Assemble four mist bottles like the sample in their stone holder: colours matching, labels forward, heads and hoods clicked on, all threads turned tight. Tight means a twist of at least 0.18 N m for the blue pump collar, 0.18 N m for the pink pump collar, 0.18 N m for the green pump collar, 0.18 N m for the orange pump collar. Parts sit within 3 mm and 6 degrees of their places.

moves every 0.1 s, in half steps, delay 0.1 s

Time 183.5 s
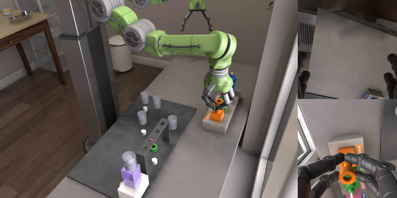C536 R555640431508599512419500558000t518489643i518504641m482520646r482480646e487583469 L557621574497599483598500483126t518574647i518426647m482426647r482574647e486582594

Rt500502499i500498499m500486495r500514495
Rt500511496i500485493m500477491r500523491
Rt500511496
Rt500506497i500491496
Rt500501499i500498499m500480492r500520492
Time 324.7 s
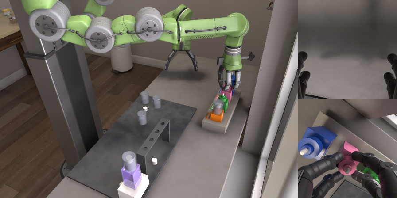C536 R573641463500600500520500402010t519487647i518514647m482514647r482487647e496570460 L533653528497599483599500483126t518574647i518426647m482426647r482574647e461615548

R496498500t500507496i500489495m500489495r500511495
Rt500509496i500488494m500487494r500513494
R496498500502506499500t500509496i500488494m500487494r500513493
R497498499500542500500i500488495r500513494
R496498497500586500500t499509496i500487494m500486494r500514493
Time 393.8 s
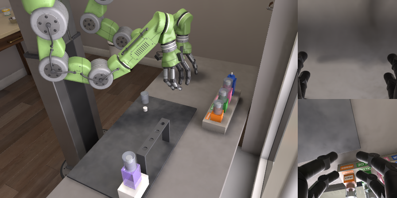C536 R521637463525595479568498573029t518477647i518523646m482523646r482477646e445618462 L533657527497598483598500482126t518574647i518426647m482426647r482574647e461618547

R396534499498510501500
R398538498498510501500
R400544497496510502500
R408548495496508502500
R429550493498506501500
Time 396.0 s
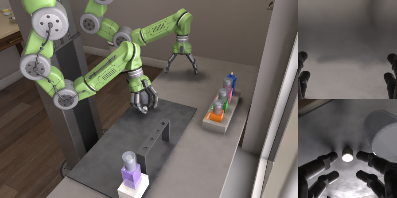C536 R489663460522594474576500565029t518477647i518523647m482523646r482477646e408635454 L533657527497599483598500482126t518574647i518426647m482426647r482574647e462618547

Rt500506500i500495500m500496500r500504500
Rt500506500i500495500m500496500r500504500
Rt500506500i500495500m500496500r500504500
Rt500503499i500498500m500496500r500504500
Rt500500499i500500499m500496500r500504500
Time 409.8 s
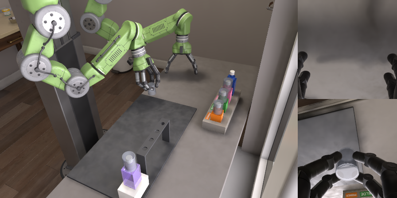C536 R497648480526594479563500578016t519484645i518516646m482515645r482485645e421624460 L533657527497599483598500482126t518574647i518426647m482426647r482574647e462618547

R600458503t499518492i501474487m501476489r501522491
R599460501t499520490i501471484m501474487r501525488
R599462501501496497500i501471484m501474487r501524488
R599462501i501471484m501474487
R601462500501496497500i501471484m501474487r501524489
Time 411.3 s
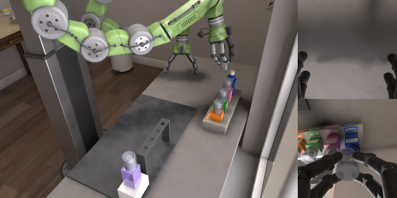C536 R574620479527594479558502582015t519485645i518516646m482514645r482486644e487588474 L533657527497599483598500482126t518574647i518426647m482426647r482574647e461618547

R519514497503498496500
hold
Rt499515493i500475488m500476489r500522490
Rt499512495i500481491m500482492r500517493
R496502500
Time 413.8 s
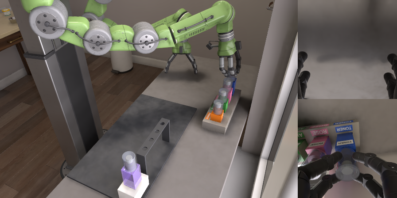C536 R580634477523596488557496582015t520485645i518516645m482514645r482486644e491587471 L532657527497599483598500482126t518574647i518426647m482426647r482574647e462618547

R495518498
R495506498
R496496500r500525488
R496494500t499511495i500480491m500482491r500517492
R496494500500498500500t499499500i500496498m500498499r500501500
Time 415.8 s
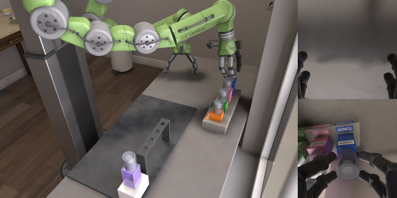C536 R580633477522597488556497583035t518475647i518526647m482526647r482474647e491587471 L533657527497599483598500482126t518574647i518426647m482426647r482574647e461618547

R484426495498498496500
R466434490495498496500r500498500
R437448478491496491500t500494500i500506500m500506500r500493500
R410466469489494488500t500498500i500502500m500502500r500497500
R390484464488492486500t500494500i500507500m500507500r500493500
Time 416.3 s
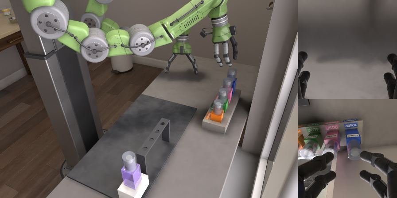C536 R571618475528595485554497584045t518469647i518530647m482530647r482470647e487589471 L533657527497598483598500482126t518574647i518426647m482426647r482574647e461618547

R385492464486492487500t500498500i500502500m500502500r500498500
R383504465486492487500t500493500i500507500m500507500r500493500
R389510467486494487500t500491500i500510500m500510500r500490500
R403518473489496492500m500509500
R423520481493496495500
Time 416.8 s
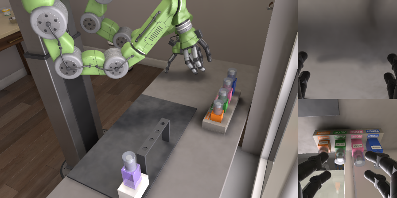C536 R543617466544587479547498588063t518460647i518539647m482539647r482461647e461610467 L533657527497598483598500482126t518574647i518426647m482426647r482574647e462618547

R456514489t500498500
hold
R497502499
hold
hold
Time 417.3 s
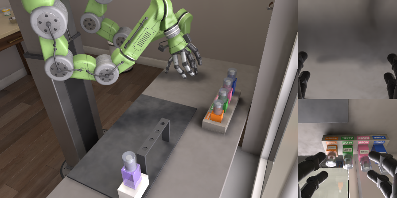C536 R536619464545586478546499589069t518457647i518543647m482543647r482457647e451615465 L533657527497599483598500482126t518574647i518426647m482426647r482574647e462618547

R497498499
hold
hold
hold
hold
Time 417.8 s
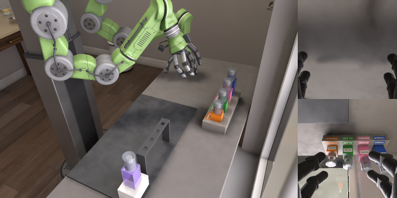C536 R536619464545587477546500589069t518457647i518543647m482543647r482457647e451615465 L533657527497599483598500482126t518574647i518426647m482426647r482574647e462618547

hold
hold
hold
hold
hold
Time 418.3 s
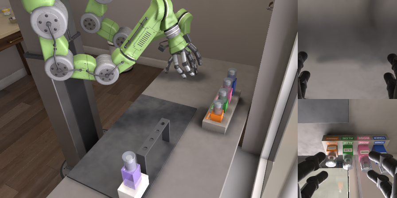C536 R536619464545587477546500589069t518457647i518543647m482543647r482457647e451615465 L533657527497599483598500482126t518574647i518426647m482426647r482574647e462618547

done
